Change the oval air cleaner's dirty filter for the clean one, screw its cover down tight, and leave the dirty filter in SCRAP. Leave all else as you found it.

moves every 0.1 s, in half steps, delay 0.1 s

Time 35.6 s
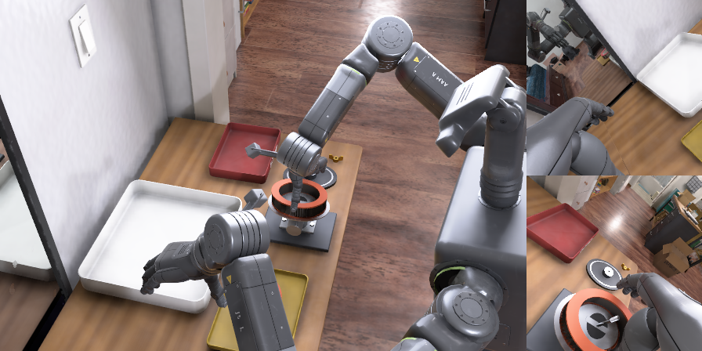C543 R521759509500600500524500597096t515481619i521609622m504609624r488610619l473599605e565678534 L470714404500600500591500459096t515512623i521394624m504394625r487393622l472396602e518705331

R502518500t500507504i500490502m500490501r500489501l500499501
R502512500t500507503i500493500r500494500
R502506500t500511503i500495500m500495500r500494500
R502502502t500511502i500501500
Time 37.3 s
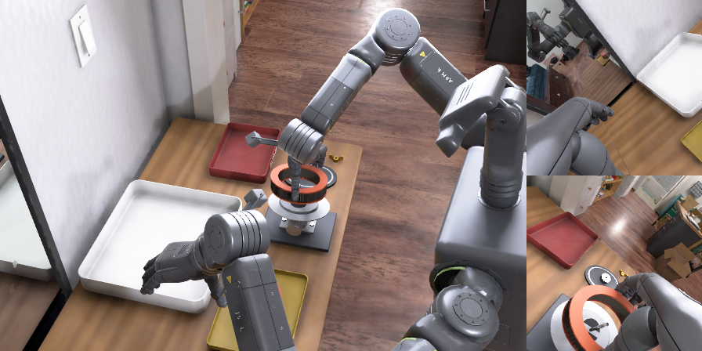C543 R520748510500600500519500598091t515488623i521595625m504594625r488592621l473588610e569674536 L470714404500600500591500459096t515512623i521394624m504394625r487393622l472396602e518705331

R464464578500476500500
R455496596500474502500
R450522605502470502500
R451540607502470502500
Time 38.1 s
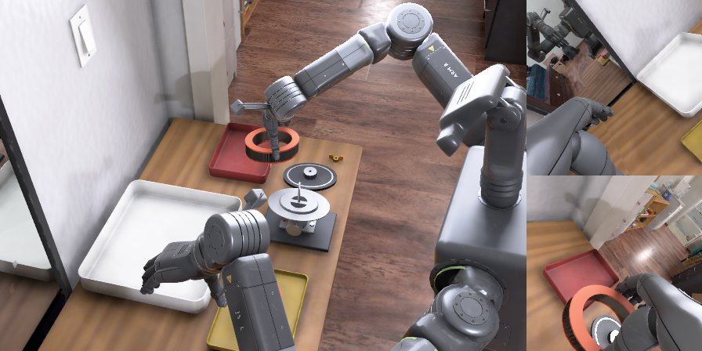C543 R504749543501600500483501599091t515488623i521595625m504594625r488592621l473588610e578680549 L470714404500600500591500459096t515512623i521394624m504394625r487393622l472396602e518705331

R453566596500470502500
R455570596500470502500
R456566594500470502500
R459562587500472502500
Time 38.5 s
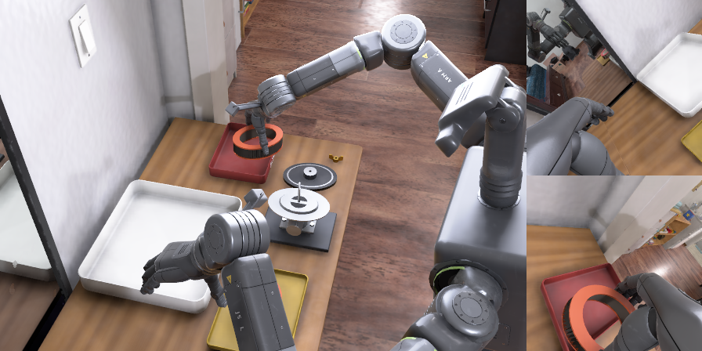C543 R494762561501600500464501593091t515488623i521595625m504594625r488592621l473588610e578690553 L470714404500600500591500459096t515512623i521394624m504394625r487393622l472396602e518705331

R464550572501478504500t501516504i499488501
R473536552501484504500
R483520530500490502500
hold
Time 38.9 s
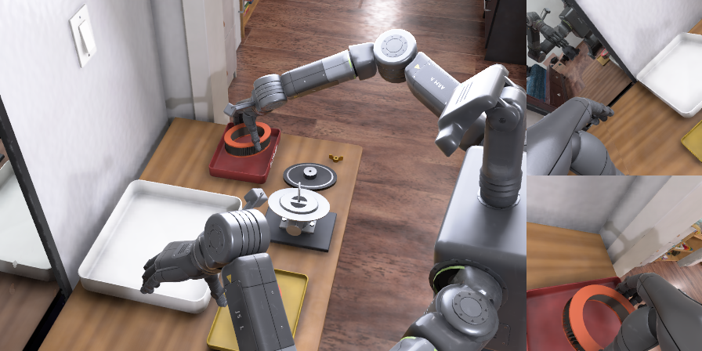C543 R487772576501600500450500587092t515488623i521595625m504594625r487592621l473588610e576699554 L470714405500600500591500459096t515512623i521394624m504394625r487393622l472396602e518705331

hold
R502498498500500502500
R502498500
hold
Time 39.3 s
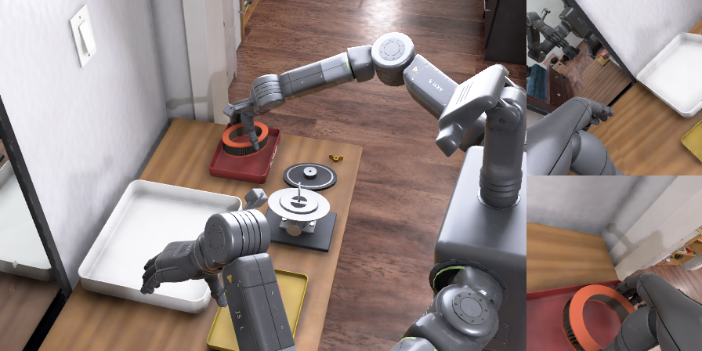C543 R486774577500600500448500585092t516488623i521595625m504594625r487592621l473588610e575701554 L471714404500600500591500459096t515512623i521394624m504394625r487393622l472396602e518705331

R502498500
R502508498
R501520494
R499534492
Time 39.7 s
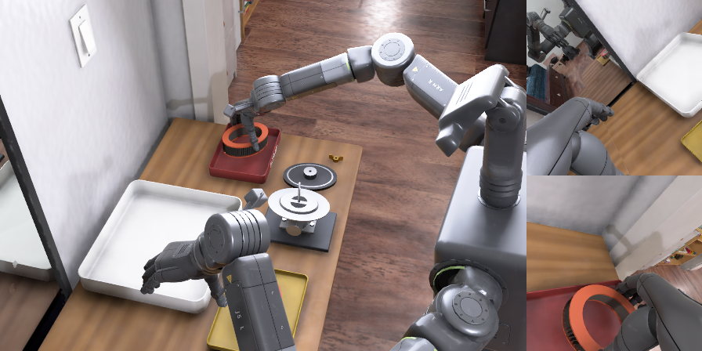C543 R486775577500600500448500586092t516488623i521595625m504594625r487592621l473588610e575701554 L470714404500600500591500459096t515512623i521394624m504394625r487393622l472396602e518705331

R499538494t499516504m501495500e492534499
R502534498
R504526499
R502512500
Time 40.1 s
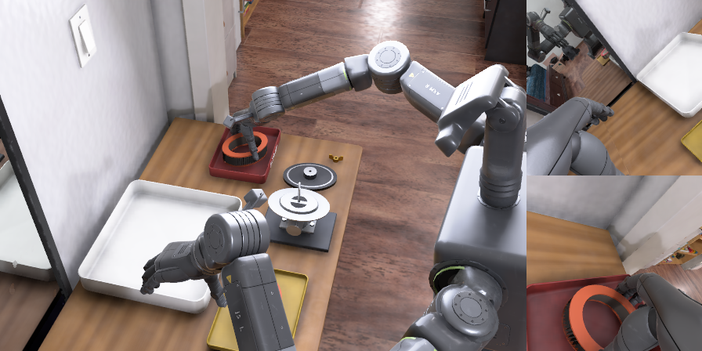C543 R486782576500600500448500586092t515488623i521595625m504594625r487592621l473588610e574706554 L470714404500600500591500459096t515512623i521394624m504394625r487393622l472396602e518705331

hold
hold
hold
R502498502t500512503i499491501m500496500
R502496502t500504501i500497500m500499500r500499500
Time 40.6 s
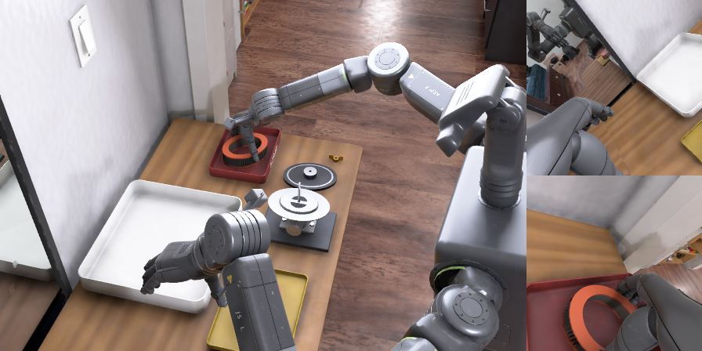C543 R486783576500600500448500585092t514488623i521595625m504594625r487592621l473588610e574707554 L470714404500600500591500459096t515512623i521394624m504394625r487393622l472396602e518705331

R504494501t500499500i500501500m500501500r500501500
R502490500i500502500m500502500r500502500l500502500
R502476500t500499499i500502500m500502500r500503500l500502499
R502462498t500498499i500502500m500503500r500503500l500503499
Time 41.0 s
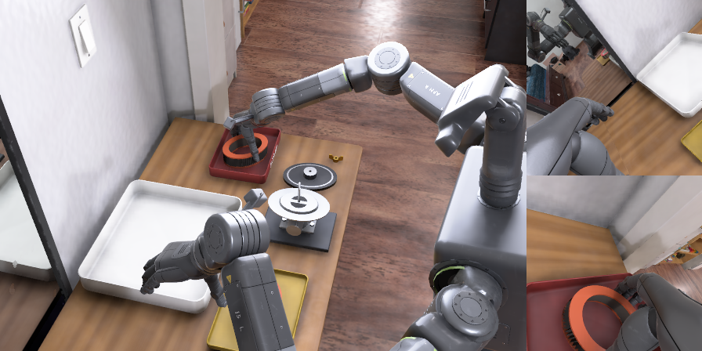C543 R486782576500600500448500586095t514486623i521596625m504596625r487593621l472588609e574707554 L470714404500600500591500459096t515512623i521394624m504394625r487393622l472396602e518705331

R503446493500496500500t500495498i500507500m500508500r500508500l500507497
R505436481500492500500t500491495i500514496m500514497r500517498l499516493
R505432452500486500500t499491495i500513495m500514496r500517496l500517491
R508438423500484500500t500496497
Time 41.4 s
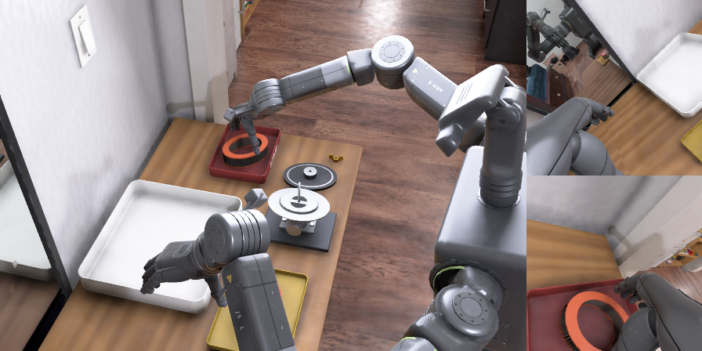C543 R486774575500600500446500584096t515482620i521605624m504605625r487603621l473594607e576702555 L470714404500600500591500459096t515512623i521394624m504394625r487393622l472396602e518705331

R510452399500482500500t501501500
R511462384500480500500t503503501l499505497
R512474378498478500500t502502501
R512480378498478500500
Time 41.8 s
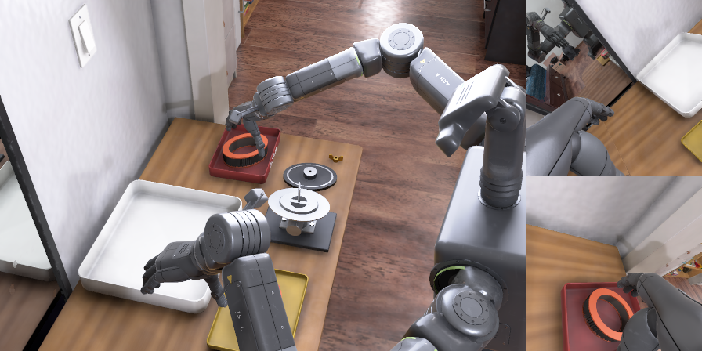C543 R487764557500600501437499577096t516479618i521613620m504613621r487614617l473605602e579695555 L471714404500600500591500459096t515512623i521394624m504394625r487393622l472396602e518705331

R512490376498480498500t499500500l499504497e478478478
R512494378500480498500
R511498374500478498500t499500500
R512498378500478500500
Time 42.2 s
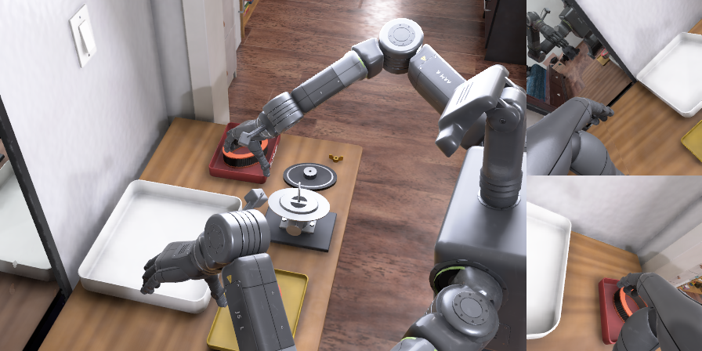C543 R489762533500600500427500568096t516480619i521613620m504613621r487614617l472609599e576690552 L470714404500600500591500459096t515512623i521394624m504394625r487393622l472396602e518706331

R512500376500478500500l500503498
R512504378498480500500
R512508378498480500500
R512510376498480500500e451494446
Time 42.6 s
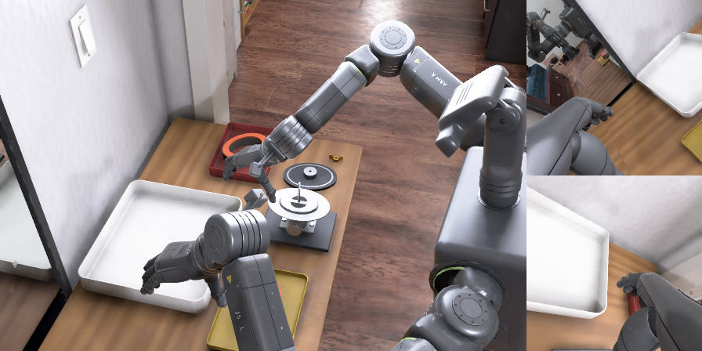C543 R491762510500600501418500557096t516480619i521613620m504613621r487614617l472611598e569689546 L470714404500600500591500459096t515512623i521394624m504394625r487393622l472396602e518706331

R512510378500478500500
R512512376500478500500
R512516378500480500500
R512518378498480500500l500499500
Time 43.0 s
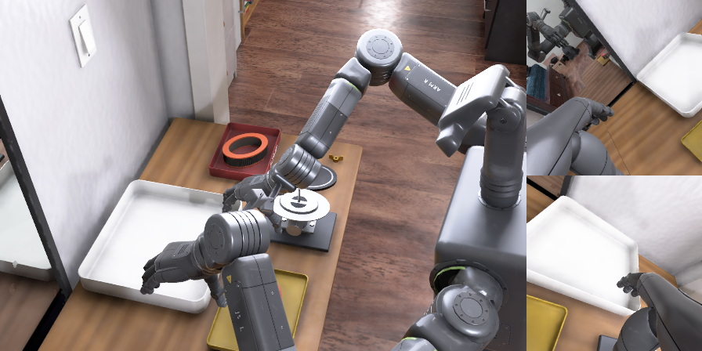C543 R493764486500600501411500545096t516480619i521613620m504613621r487614617l472612597e560688535 L470714404500600500591500459096t515512623i521394624m504394625r487393622l472396602e518705331

R512522380498480500500
R511522382500480500500
R510526390500480500500
R510530402500482500500l500500501e465546445
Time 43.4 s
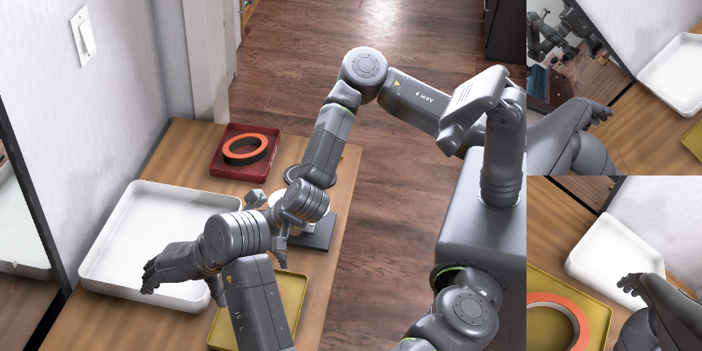C543 R495769463500600500406500533096t515480619i521613620m504613621r487614617l472611597e551691521 L470714404500600500591500459096t515512623i521394624m504394625r487393622l472396602e518705331

R508530431498486500500e474564472
R506526456498490500500l499500500e481568487
R503514483l499500500e491542496
R503506495l500501499
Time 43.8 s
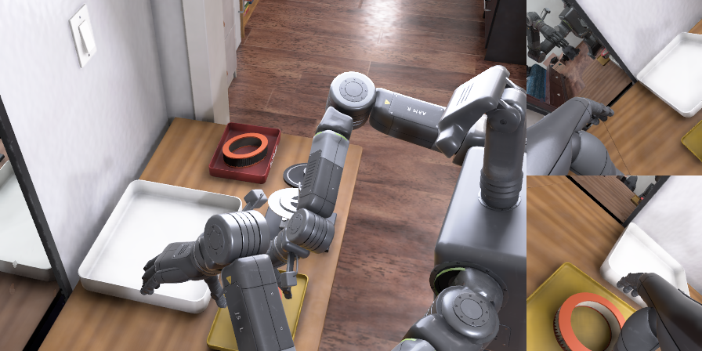C543 R496775448500600500403500523096t515480619i521613620m504613621r487614617l472611598e546701514 L470714404500600500591500459096t515512623i521394624m504394625r487393622l472396602e517705331

hold
hold
hold
R502504502t500505503i500495503m500495503r500495503l500492505e498512498
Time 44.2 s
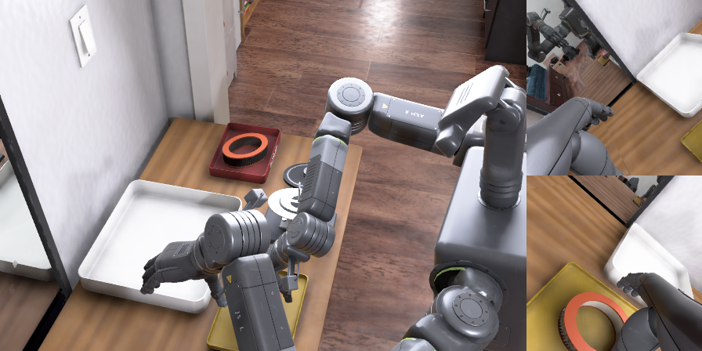C543 R497776447500600500403500523096t515480619i521613620m504613621r487614617l472609599e546703514 L471714404500600500591500459096t515512623i521394624m504394625r487393622l472396602e517705331

R504512499e498522500
R504518499500502500500i500495503m500495503r500495503e496536499
R504520501t500504502i500494502m500494501r500495502l499496502e498536500
R504522501t500504502i500495502m500494501r500495501l499495502e498538500
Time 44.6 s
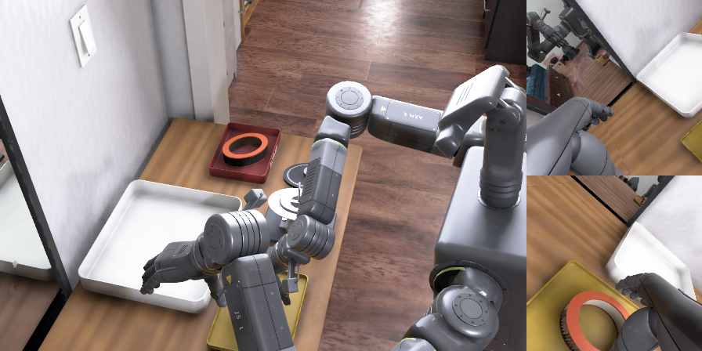C543 R497778447500600500403500523096t515485621i521609623m504609624r487609620l473600605e545707514 L470714404500600500591500459096t515512623i521394624m504394625r487393622l472396602e517705331

R504520501r500495501l500495502e498534498
R504518499500502500500t500504502m500494501r500495500l500494502e498534498
R502514500t500504501i500496501m500495500r500495500l500494501e500530498
Rt500505501i500493501m500496500r500495500e500520498
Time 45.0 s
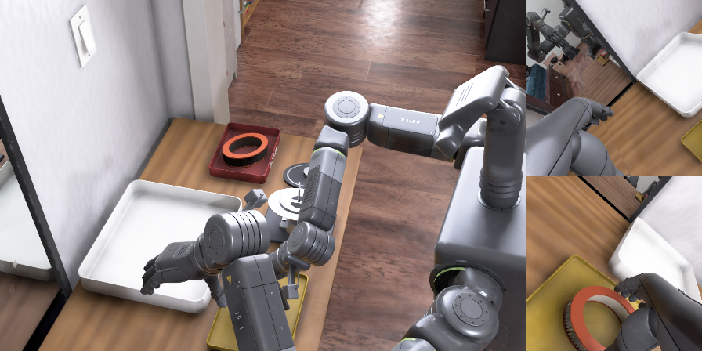C543 R497782447501600500403501524096t515489623i521604625m504602625r487603622l473589609e545713515 L470714404500600500591500459096t515512623i521394624m504394625r487393622l472396602e517706331

R502502502t500501500m500496499r500495500l499500499
Ri500499500m500495500r500495500l499501499
Rt499505502m500501500r500496500l499509497
Rt499511503i500497501m500500501l499511497
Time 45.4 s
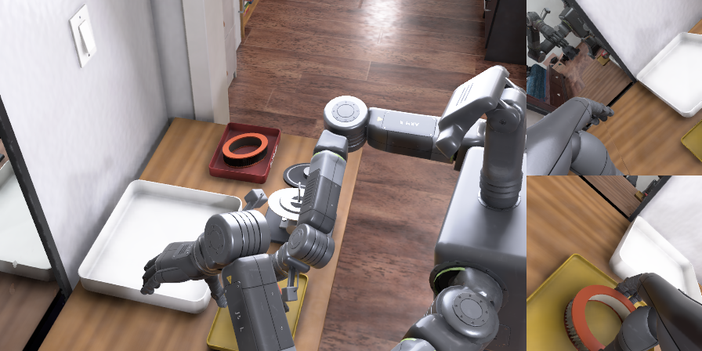C543 R497783447500600500403500524094t516488623i521598625m504597625r488596622l473584611e545716515 L470714404500600500591500459096t515512623i521394624m504394625r487393622l472396602e517705331

hold
Rt500510502i500495501m500497500r500498500
Rt500510502i500494501m500496500
Rt500511502i500493501r500497500
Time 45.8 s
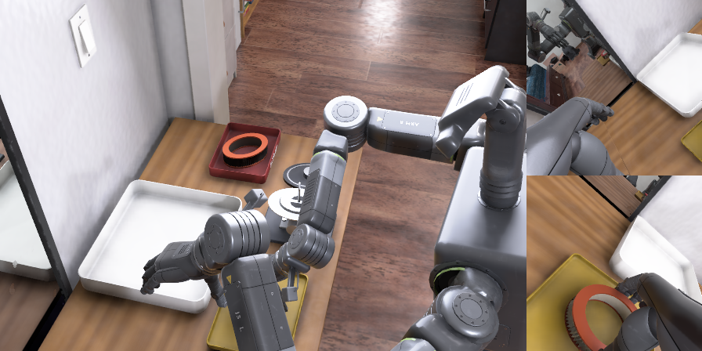C543 R497783447500600500403500524092t515492624i521599626m504598625r487596621l472594607e545716515 L470714404500600500591500459096t515512623i521394624m504394625r487393622l472396602e517705331

R502490502500502502500t500512503m500496500r500497501e500504500
R502472502500504502500t500513503i500493501r500496501e502510502
R503450504500512500500e502516502
R506430511500522500500r500498500e500512500
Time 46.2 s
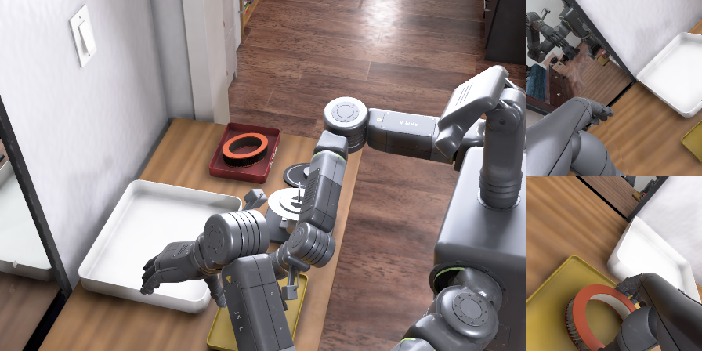C543 R497780447500600500403500526092t516491624i521598626m504598625r487595622l472595607e545717515 L470714404500600500591500459096t515512623i521394624m504394625r487393622l472396602e517705331

R512420522500534500500e498494498
R514414534500540500500e498462498
R519414545500542500500e503434506
R522418553500544500500e508416511
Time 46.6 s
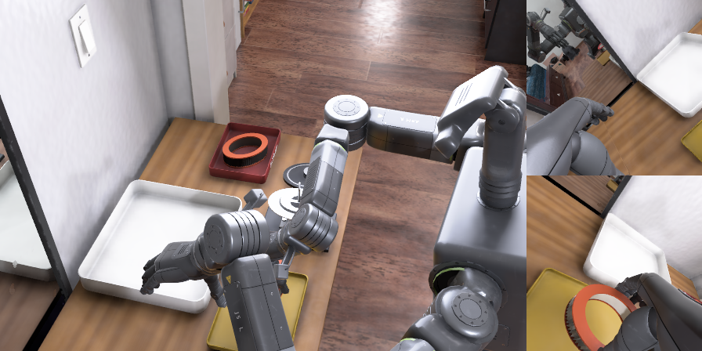C543 R499766451500600500412500547092t516491624i521598625m504598625r487596622l472595607e545715515 L470714404500600500591500459096t515512623i521394624m504394625r487393622l472396602e517706331

R525420560500544500500e515408514
R528426564500544500500e521404514
R529432568500544500500e529400515
R530436572502544500500e537392515
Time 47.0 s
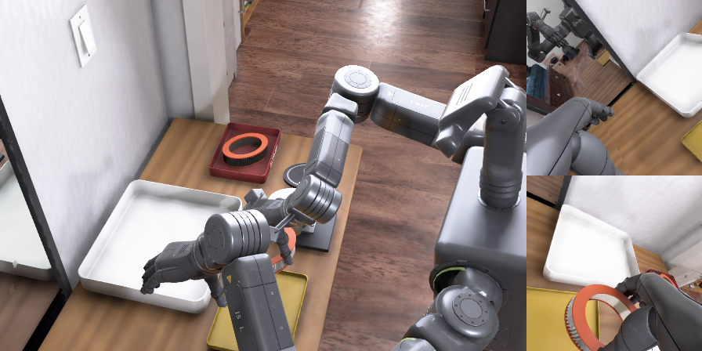C543 R503752462500600500429500570092t516491624i521598625m504598625r487596622l472595607e548699519 L470714404500600500591500459096t515512623i521394624m504394625r487393622l472396602e517705331

R530438574500544500500e546398518
R533444577500544498500e550408517
R533450581500544498500e549428521
R534456583500544498500e548446528
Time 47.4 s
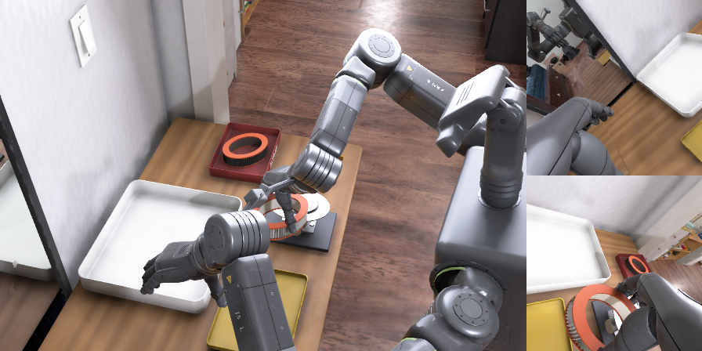C543 R509741477500600500452500588092t516491624i521598625m504598625r487596622l472595607e556680523 L470714404500600500591500459096t515512623i521394624m504394625r487393622l472396602e518705331

R534466585500544500500e548452526
R535474589502544500500e553448523
R537492589502544500500t499512502i499493501r501497500e547460522
R536512587500544500500e534488530
